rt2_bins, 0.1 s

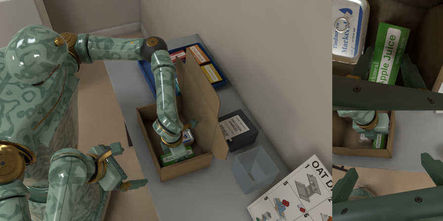R 445 -162 244, 49 50 -72, 72 -70 0, 110. L 565 11 45, 19 11 -98, 49 -87 -1, 46. Base. Camera 604 -543 1005, -10 61 -79, 99 16 0

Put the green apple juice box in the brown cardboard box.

0 128 128 128 128 128 128 0 128 128 128 128 128 128 156 128 128 128
